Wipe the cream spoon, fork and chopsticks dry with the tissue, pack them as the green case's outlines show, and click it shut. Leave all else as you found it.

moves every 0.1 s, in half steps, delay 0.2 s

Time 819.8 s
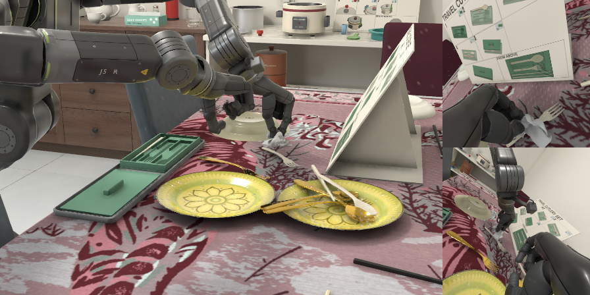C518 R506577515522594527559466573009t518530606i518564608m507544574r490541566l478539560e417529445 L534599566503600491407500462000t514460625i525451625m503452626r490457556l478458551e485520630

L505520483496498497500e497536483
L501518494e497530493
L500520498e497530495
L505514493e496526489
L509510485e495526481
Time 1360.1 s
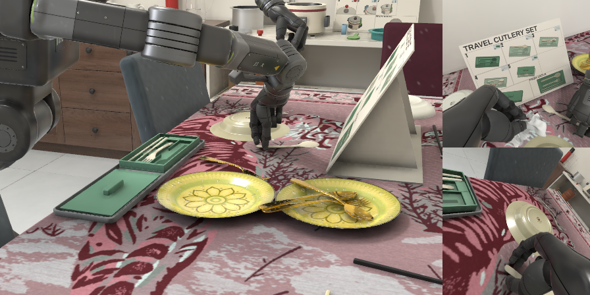C518 R525606579501600495474505596020t515529624i523564625m506564625r490540566l478539560e480535508 L543564624486590459405500532000t519459625i525448626m506457624r489457556l478458551e461517695

R498504498
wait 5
Ri501501501
hold
hold
hold
Rt500501500i500499500m500499500
Rt500505500i500495500m500495500
hold
Rt500504500i500494500m500495500
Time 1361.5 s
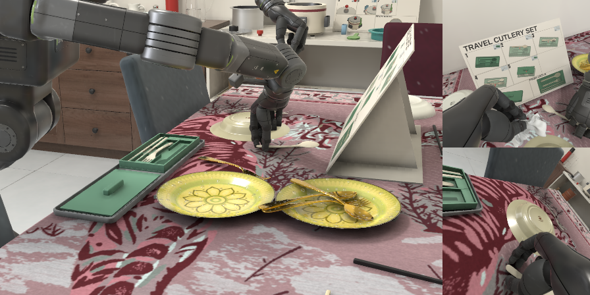C518 R525607580502600495474505597018t515530624i524563626m506564625r490540566l478539560e480536509 L543564624486590459405500532000t519459625i525448626m506457624r489457556l478458551e462517695

Rt500504500i500494500m500495500
Rt500504500i500494500m500495500
Rt500499500i499493499m500495500
Rt500505499i499496499m500498499
Rt501511496i498494497m500495497r500500497l501501498
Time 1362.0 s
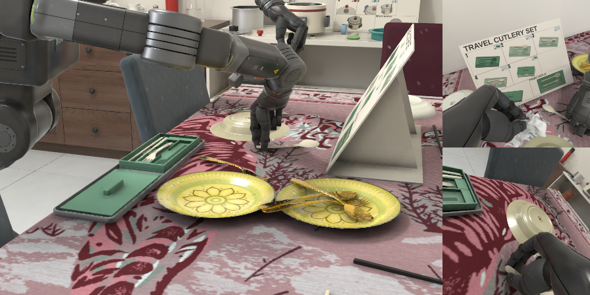C518 R525607580502600495474505597004t515536624i524555626m506555625r490540566l478539560e480536509 L543564624486590459405500532000t519459625i525448626m506457624r489457556l478458551e462517695

Rt501518494i498492497m499493496
Rr500500497l501501497
Rt501508497i499496499m500497499r500500497
Rt501508497i499496498m500497499r500500497l500500498
Rt502509497i499495498r500500497l500500498
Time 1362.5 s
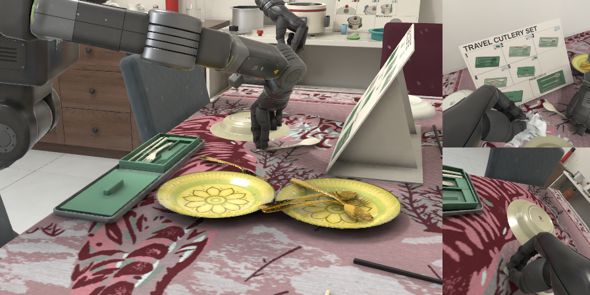C518 R525607579502600495474505596000t515543622i523550625m506551623r490540563l479540557e480536509 L543564624486590459405500532000t519459625i525448626m506457624r489457556l478458551e462517695

Rt502510496m500496498r500500497l500500498
Rt502511496l500501498
Rr500501497l500501498
Rl500501498
Ri498494497l500501498
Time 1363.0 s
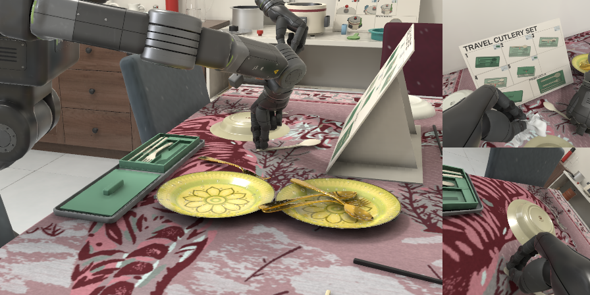C518 R525607579502600495474505596000t515543622i524550625m506552624r490540559l478541554e480536509 L543564624486590459405500532000t519459625i525448626m506457624r489457556l478458551e462517695

Rr500501498l500501498
hold
Rr499501499
Rr499502499
hold
Rr500501500
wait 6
R493502493500492500500
R488502486500486500500
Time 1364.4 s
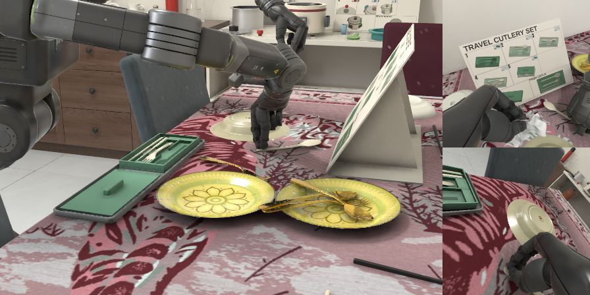C518 R525607579502600495474505596000t515543622i523550625m507552624r490543556l478542551e480536509 L543564624486590459405500532000t519459625i525448626m506457624r489457556l478458551e462517695

R483502479500480500500
R481502472500476500500
R479502472500474500500
R481502472500474502500e500498498
R483502473500474502500
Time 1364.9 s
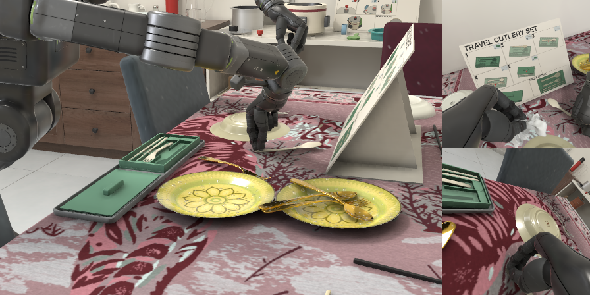C518 R522607576503600495460505591000t515544622i523550624m507552624r490543556l478542551e479537507 L543564624486590459405500532000t519459625i525448626m506457624r489457556l478458551e462517695

R483502473500472500500
R481502470500470500500
R481502470500470500500
R483502469500470502500
R483502469498468502500
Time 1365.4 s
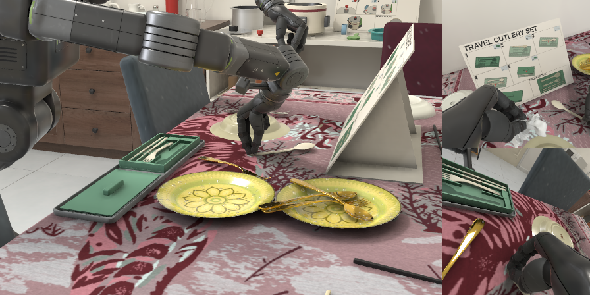C518 R518607569504600496439505579000t515544622i523550624m507552624r490543556l478542551e479536505 L543564624486590459405500532000t519459625i525448626m506457624r489457556l478458551e462518695

R483500469498468500500
R485500469500470500500
R485500469500470500500i498493498m499495498e500494500
R485500473500472500500e504492503
R489500482500482500500t502511496
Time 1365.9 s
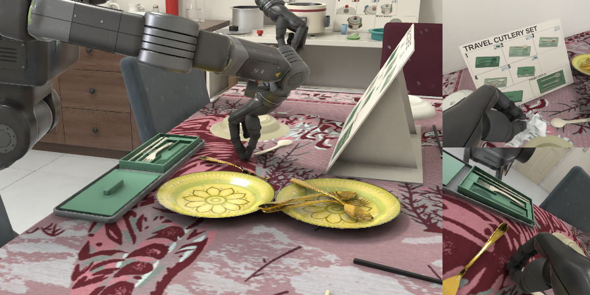C518 R515607562505600497420505559000t515544622i523550624m507551624r490543556l478542551e479536504 L543564624486590459405500532000t519459625i525448626m506457624r489457556l478458551e462517695

Rm500495498
Rt502512495
Ri499493497
Rt502509497i499495498m499496498r500501499l500500499
Rt501500500i500499499m499500500r500501498l500501498
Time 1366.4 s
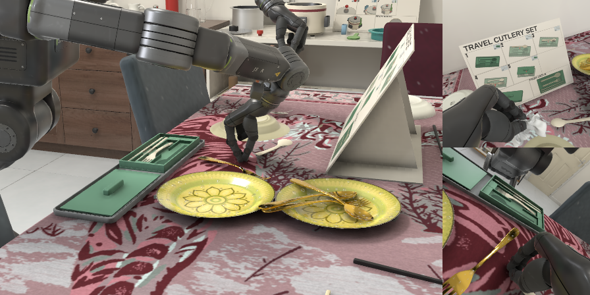C518 R513607559505600498414505550000t515543623i523549625m506550624r490544555l478542551e479535504 L543564624486590459405500532000t519459625i525448626m506457624r489457556l478458551e462517695

Rt500499500i501500500m500501500r500500501l501499501
Ri501500500m500501501r500498503l501499503
Rr500498504l501498504
Rr500499503
hold
Rm500500499r500500501l501500501
Rt501502500i499500500
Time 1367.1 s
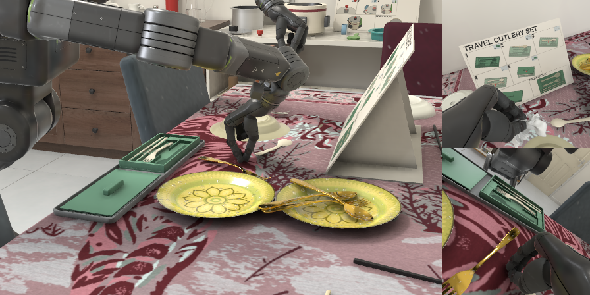C518 R513607559505600498414505550000t514541623i524549625m506551624r490542560l479540554e479535504 L543564624486590459405500532000t519459625i525448626m506457624r489457556l478458551e462517695

Rr500499501
hold
hold
hold
hold
Ri500499500
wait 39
R498488498
R498484498
R498486500500500500500
hold
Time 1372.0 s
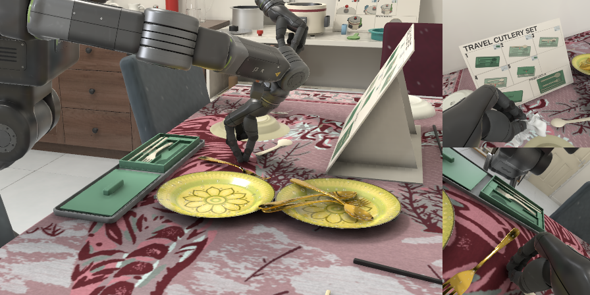C518 R513606559505600498414505550000t515541624i523550625m506552624r490541560l479541554e479534503 L543564624486590459405500532000t519459625i525448626m506457624r489457556l478458551e462517695

hold
hold
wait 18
R498488498
R498480500500502500500t501498500i500502500m501503501r500500501l500500501
R500478500500510500500t500489501i501512502m501512502r500500502l500500502
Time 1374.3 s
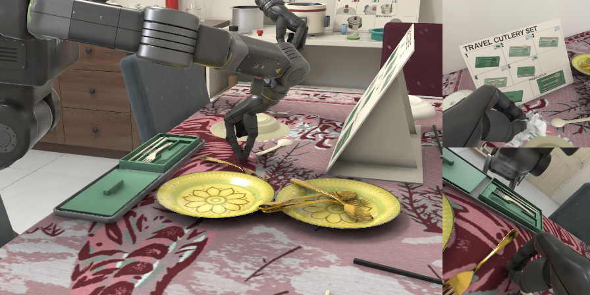C518 R513605559505600497414505550000t515541624i524550625m506552624r490541560l479541554e479534503 L543564624486590459405500532000t519459625i525448626m506457624r489457556l478458551e461517695

R500484500502520500500t500480501i501521501m500520501l500500503
R502484500502528500500t500481500m500519500r500500502l500500502
R504484499502532502500t500487500i499514499r500500502l500500502
R506482501502534502500i499507499r500500502
R506482501502536500500r500500502e494488477
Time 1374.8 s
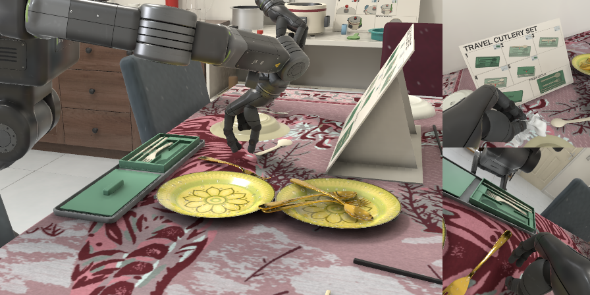C518 R514601560504600497423504563033t515523624i524569626m506572625r490541563l479540557e478532499 L543564624486590459405500532000t519459625i525448626m506457624r489457556l478458551e461517695

R506480503502534500500r500500502l500499501
R506480501502534500500
R506484503504534501500r500499501
R506486501504536501500l501499501
R504486501502536500500
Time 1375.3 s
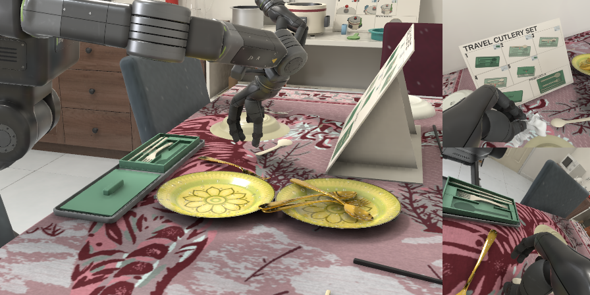C518 R516596560502600498446503584040t515519624i523574625m506574625r490541566l478540559e475530492 L543564624486590459405500532000t519459625i525448626m506457624r489457556l478458551e461517695

R504484503502534500500
R504486503502534500500e491484480
R504486501502532500500
R502490498502520500500
R500496500
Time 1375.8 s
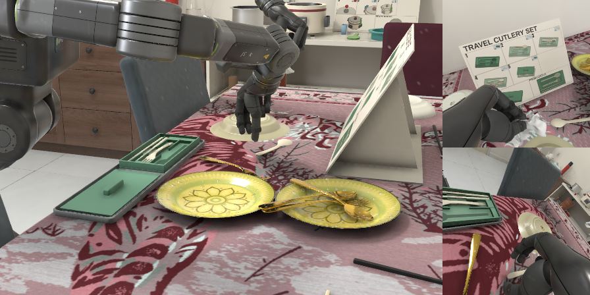C518 R517593561500600499475501597040t515519624i523574625m506574625r490540566l479539560e473527486 L543564624486590459405500532000t519459625i525448626m506457624r489457556l478458551e461517695

hold
R498498500500500500500
hold
hold
hold
hold
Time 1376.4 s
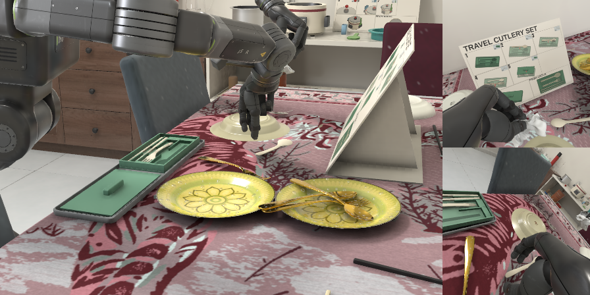C518 R518592561500600500481500598040t515519624i523574625m506574625r490540566l479539560e472527485 L543564624486590459405500532000t519459625i525448626m506457624r489457556l478458551e461517695

Ri500502500m500499500
Rt500493501i498509501m499491497
Rt500482501i496520501m499478480
Rt500473499i493526499m499471460
Rt500476498i494520498m500480455
Ri496512497m501492474
Ri498504498m501499489
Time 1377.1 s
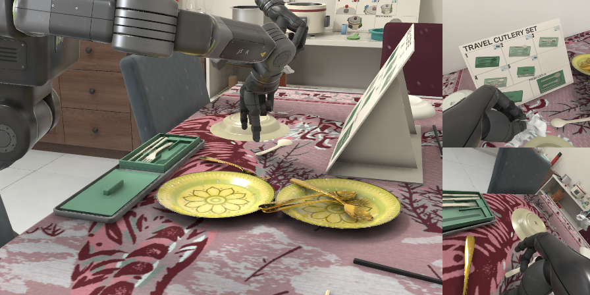C518 R518593561500600500481500598064t515494625i517601625m505545587r490540566l479539560e472527485 L543564624486590459405500532000t519459625i525448626m506457624r489457556l478458551e461517695

Rm501500496
hold
Rm500500498
Rt501502501i499500500
R502498502500510500500t501510501i500495500
R505498507500526500500t501515501i500489500
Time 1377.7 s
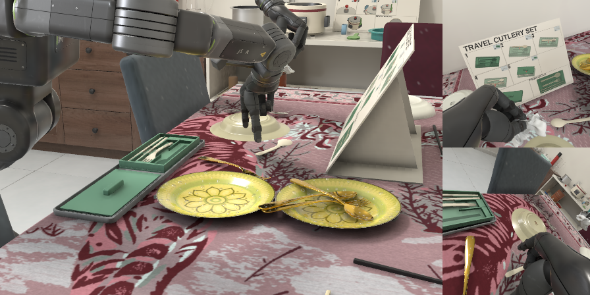C518 R518593561500600500481500598069t515488623i515601625m506544575r490540566l479539560e472527485 L543564624486590459405500532000t519459625i525448626m506457624r489457556l478458551e461517695

R506498509500534500500t500513501i500489498
R506498509500538500500i500489491
R506498511500538500500t500502497i501488483e497476495
R506496511500538498500t500505493i501489485e498468498
R506498511500538498500t500510485i501490491
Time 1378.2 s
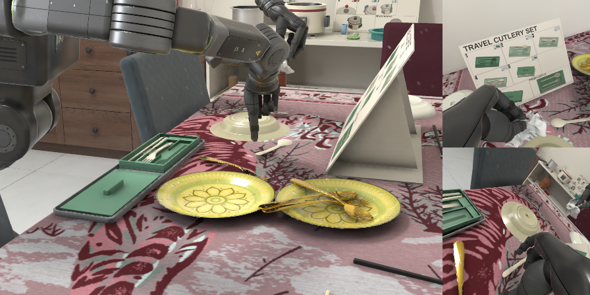C518 R520593563499600500507500600046t515504625i515585620m506544575r490540566l479539560e471523484 L543564624486590459405500532000t519459625i525448626m506457624r489457556l478458551e461517695

R506498509500538500500t500510484i501490497
R508498512500538500500t500510488i501490500
R508498512500538500500t501510495i501495500
R506498511500538500500t501511498i500495500
R506496511500540500500t501509499i500499499e508460526
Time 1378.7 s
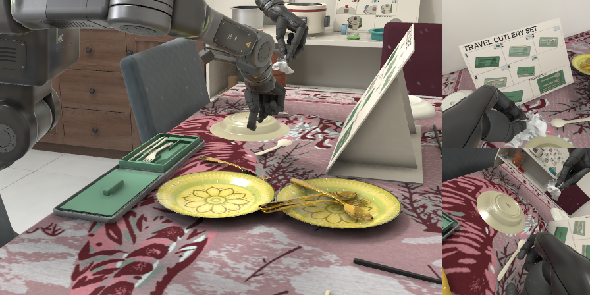C518 R522593567500600500540501592024t516517607i517568608m506544575r490540566l479539560e472514486 L543564624486590459405500532000t519459625i525448626m506457624r489457556l478458551e462517695

R508496512500540500500t500499499i501497499m500500499l500500499e508474524
R508498514500538500500t500496500i500499500m500500499l500501500e507498516
R508502512500538500500t500501500m500500501e509510516
R510500514500538498500t501503500m500500501
R508500514500540498500t501504500
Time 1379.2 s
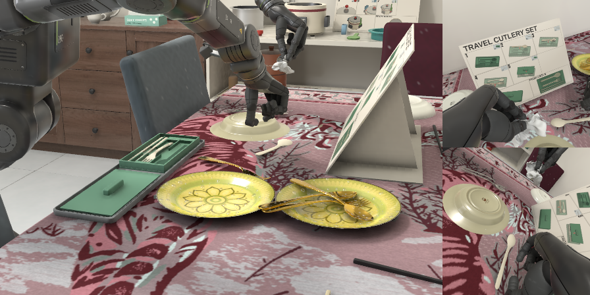C518 R524593570499600500569501573017t517523606i518565608m506544574r490540566l479539559e474510491 L543564624486590459405500532000t519459625i525448626m506457624r489457556l478458551e462517695

R508500512500540498500t500501499i500498499
R508502512502538500500t500504499i501495498m500500498r500501498l500500498
R508504512502538500500t500502500i500499500m500500499r500501500l500499500
R506504509500538500500t500502500i500498500
R504504509500538500500i499502501m500500501r500500501e514506537
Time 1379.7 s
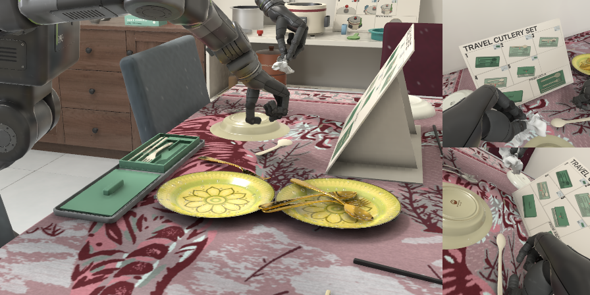C518 R527594573500600500590500545010t517528606i518563607m506543574r490540565l479540559e477513496 L543564624486590459405500532000t519459625i525448626m506457624r489457556l478458551e462517695

R506504509500538498500
R506506509498538498500i500502500
R504508509500538500500t500500501i500501500
R504506509500538500500
R505508507500540500500
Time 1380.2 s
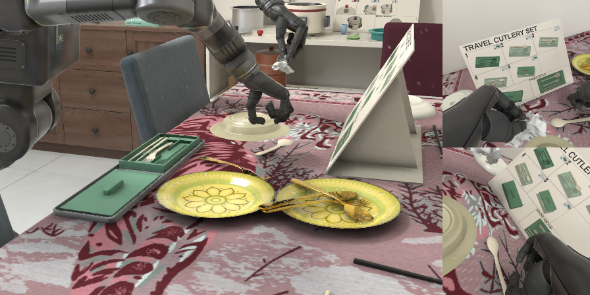C518 R529596576500600500599500511010t517529606i518564608m506543574r490541566l479539560e480516505 L543564624486590459405500532000t519459625i525448626m506457624r489457556l478458551e461517695

R503510507500538500500
R503512507500538500500e508512546
R504512509500538500500
R504514509498538500500
R504516509498538500500
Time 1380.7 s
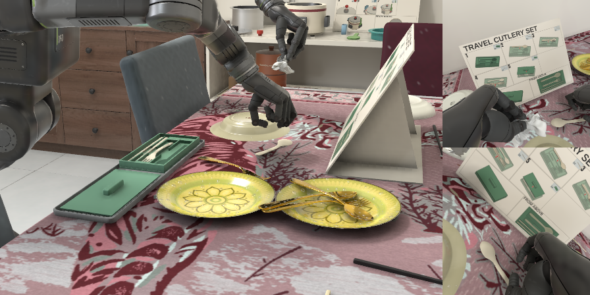C518 R531599579500600501597500476010t517529607i518565608m506543574r490541566l479539560e482520516 L543563624486590459405500532000t519459625i525448626m506457624r489457556l478458551e461517695

R506516509500538500500
R506516509500536500500
R505512507500528500500
hold
hold
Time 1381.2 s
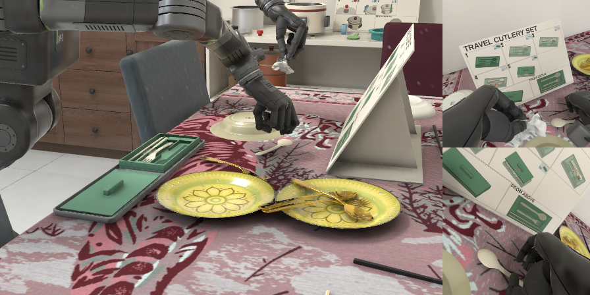C518 R533603581499600500584500445010t517529607i518565608m506543574r490541566l479539560e483527527 L543564624486590459405500532000t519459625i525448626m506457624r489457556l478458551e462517695

R496498497500500498500
hold
R498498500
hold
hold
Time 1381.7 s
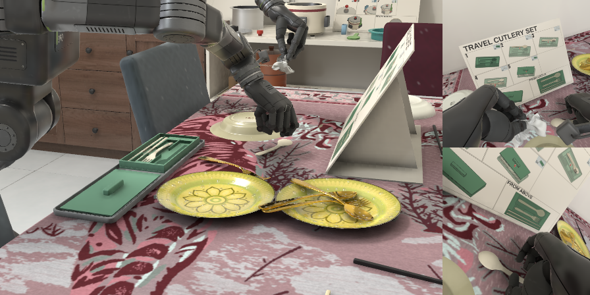C518 R533604582500600500582500443010t517529607i518565608m506543574r490541566l479539560e483527528 L543564624486590459405500532000t519459625i525448626m506457624r489457556l478458551e462517695

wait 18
R498508498
R498520500
R498524500e500512512
R500522500
R500518500
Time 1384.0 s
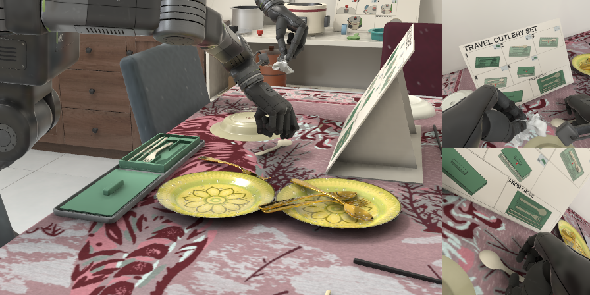C518 R533607582500600500582500443010t517529607i518565608m506543574r490541566l479539560e482529529 L543564624486590459405500532000t519459625i525448626m506457624r489457556l478458551e462517695

R498514500
R498512498
R498510498
hold
hold
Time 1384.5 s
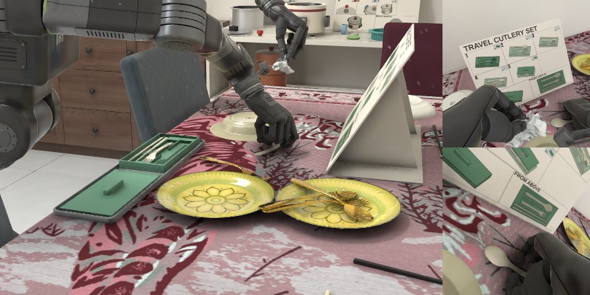C518 R533612582500600500582500443010t517529607i518565608m506543574r490541566l479539560e482531530 L543564624486590459405500532000t519459625i525448626m506457624r489457556l478458551e462517695

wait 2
Rt500505500i500496501
hold
Ri500495500
Ri501495500
Ri500495500
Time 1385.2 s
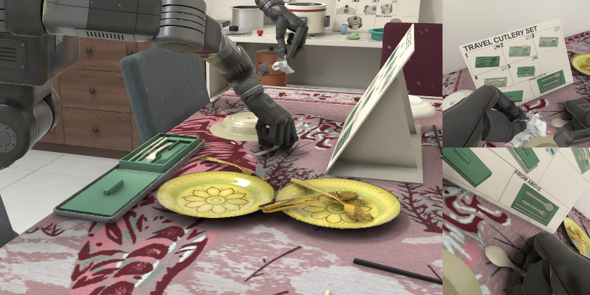C518 R533612582500600500582500443003t517534607i518561608m506543574r490541566l479539560e482531530 L543564624486590459405500532000t519459625i525448626m506457624r489457556l478458551e462517695

Rt500501500i500495500
Rt500502500i500495500
Rt500503500
Rt500499500i500500501
Rt501501499i501498499m500500499r500500499l500501499
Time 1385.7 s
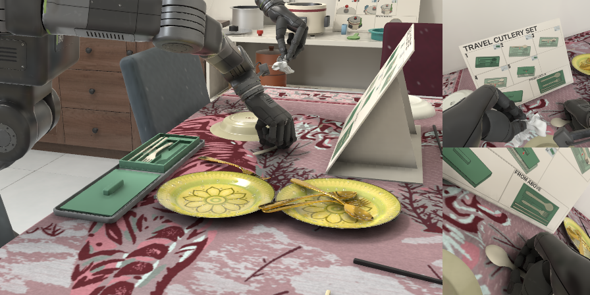C518 R533612582501600500582500443000t517536607i519555608m506543574r490541566l479539560e482531530 L543564624486590459405500532000t519459625i525448626m506457624r489457556l478458551e462517695

Rt501502498i501497498m500500497r500500497l501500497
Rt501504498i501496498
Rm500500497r500500497l501500497
Rm500500497r500500497l500500497
Rm500500497
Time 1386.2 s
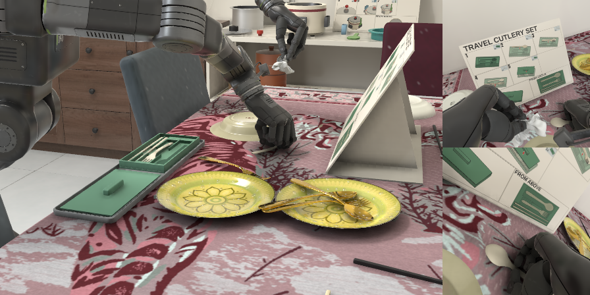C518 R533612582500600500582500443000t518536606i519555607m506543571r490540563l479539557e482531530 L543564624486590459405500532000t519459625i525448626m506457624r489457556l478458551e462517695

Rm500500497r500500497l500500498
hold
Rm500500497r499501498l500501498
hold
hold
R498494500m500501499r500501499l500501499
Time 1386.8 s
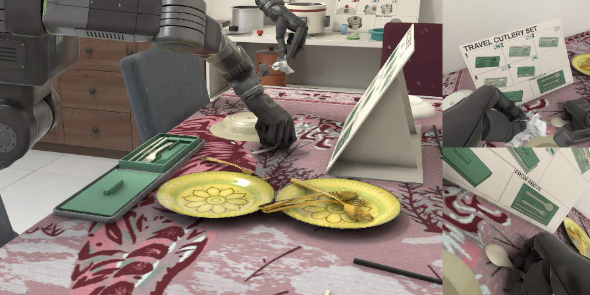C518 R533612582500600500582500443000t518536606i519555607m506544566r490541559l479540553e482531530 L543564624486590459405500532000t519459625i525448626m506457624r489457556l478458551e462517695

R496486499
R498478498
R498474498
R498474498
R498474498
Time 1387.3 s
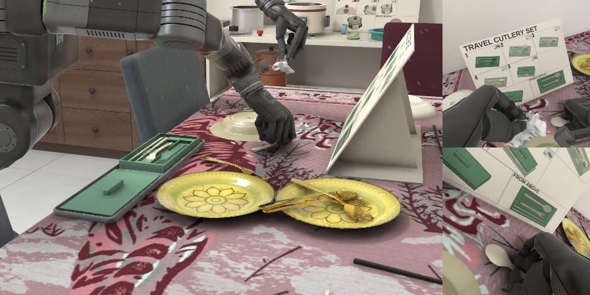C518 R533608582500600500582500443000t518536606i519555608m506544565r490542558l478541552e482530529 L543564624486590459405500532000t519459625i525448626m506457624r489457556l478458551e462517695

R498480498
hold
hold
hold
hold
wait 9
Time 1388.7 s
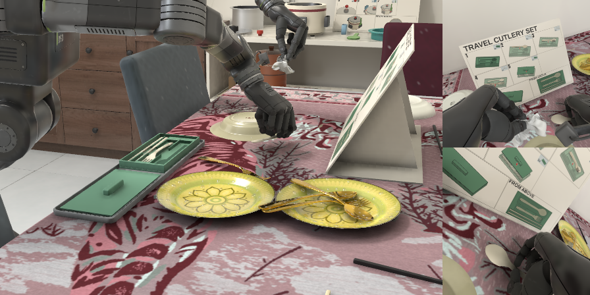C518 R533605582500600500582500443000t518536606i519555608m506544565r490542558l478541552e483528528 L543564624486590459405500532000t519459625i525448626m506457624r489457556l478458551e462517695

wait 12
R481494491500484500500e502484478
R464490483500470500500
R455488478500464500500
R455488478500464500500
R458490482500464500500
R460492487500464502500
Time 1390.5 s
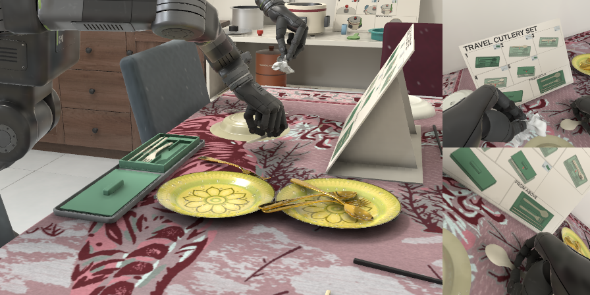C518 R525603578501600500593499464000t518536606i519555608m506544565r490542558l478541552e482523517 L543563623486590459405500533000t519459625i525448626m506457624r489457556l478458551e462517695

R457492488500464502500e492480456
R457492488502464500500e491478460
R455492492502462500500
R455494492500464500500
R458494497500464500500
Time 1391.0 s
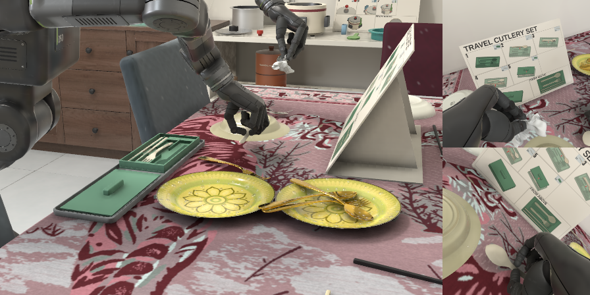C518 R514602576500600500600500497000t518536606i519555608m506544565r490542558l478541552e480518506 L543564624486590459405500532000t519459625i525448626m506457624r489457556l478458551e462517695

R458496497500464500500
R460496497500464500500
R460494497500464500500e490484476
R460494499500464502500
R458496499500464502500
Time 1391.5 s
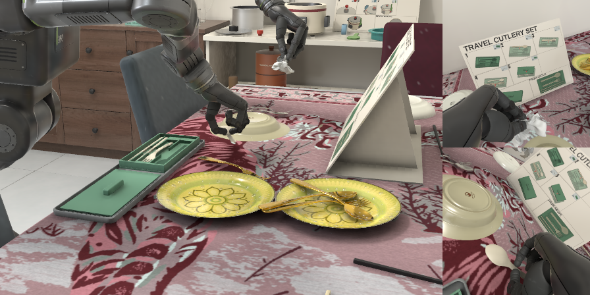C518 R504601575501600500596499529000t518536606i519555608m506544565r490542558l478541552e478515498 L543564624486590459405500532000t519459625i525448626m506457624r489457556l478458551e462518695

R458496499502464500500
R458498499502464500500
R458498499500464500500e491488482
R457498500500462500500e492484488
R459500503500464500500e495484495
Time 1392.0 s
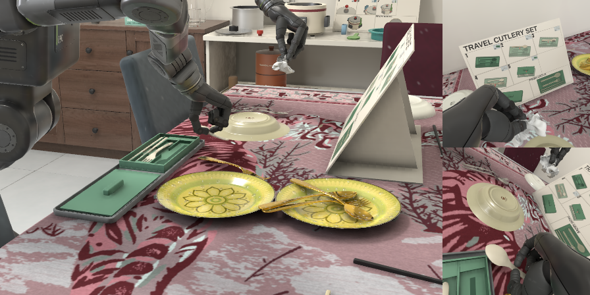C518 R493601575500600500581500559000t518536606i519555608m506544565r490542558l478541552e475513492 L543564624486590459405500532000t519459625i525448626m506457624r489457556l478458551e462518695

R459500505500464500500
R457502504500464500500
R457502504500464500500
R456504506500464500500
R454502506500464500500
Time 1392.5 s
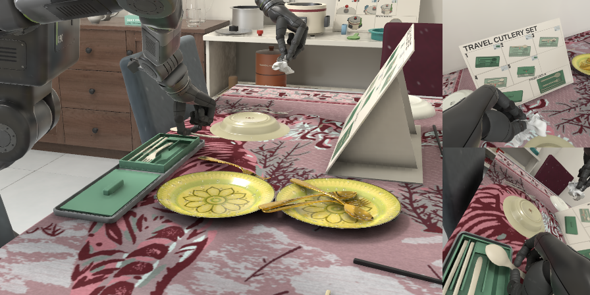C518 R482601577501600500557500582000t518536606i519555608m506544565r490542558l478541552e474509491 L543564624486590459405500532000t519459625i525448626m506457624r489457556l478458551e462517695

R454502506498464500500
R458502507498466498500
R471502505500478500500
hold
hold
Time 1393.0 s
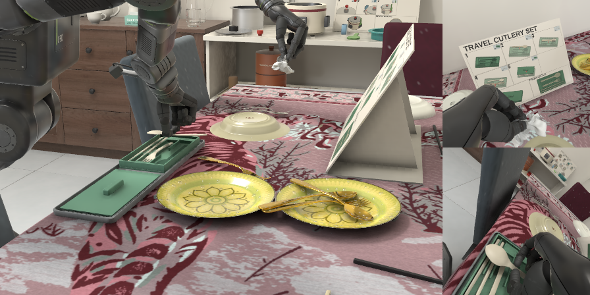C518 R472602579502600499531500595000t518536606i519555608m506544565r490542558l478541552e475507494 L543564624486590459405500532000t519459625i525448626m506457624r489457556l478458551e462517695

hold
hold
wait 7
R500506498502492502500
R501512496503484507500
R501514496503488507500
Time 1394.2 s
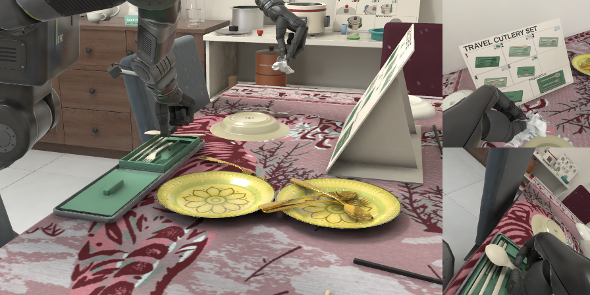C518 R472602579501600499531500595000t518536606i519555608m506544565r490542558l478541552e475506494 L543564624486590459405500532000t519459625i525448626m506457624r489457556l478458551e462517695

R500512498
R498512500
R498508500
Rt499503499i500495498
hold
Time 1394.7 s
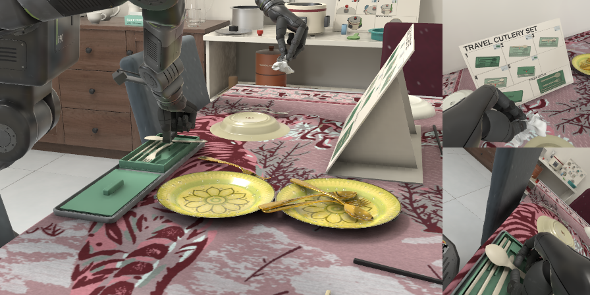C518 R472606579497600501524500597000t518536606i519555608m506544565r490542558l478541552e476508495 L543564624486590459405500532000t519459625i525448626m506457624r489457556l478458551e462517695

R498498498
hold
hold
hold
hold
